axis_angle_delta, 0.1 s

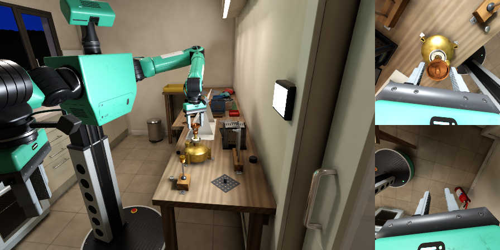R 424 -552 325, 0 -1 -100, 61 -79 0, 34. L 464 178 201, 0 0 -100, -71 -71 1, 60. Base. Camera 789 -705 566, -36 86 -36, 93 37 -5

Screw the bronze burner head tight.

right position: 0.0 0.0 0.0; rotation: -0.97 0.19 0.16 0.1
left position: 0.1 0.0 -0.1; rotation: 0.00 0.00 1.00 25.0
base: 0.0 0.0 0.0
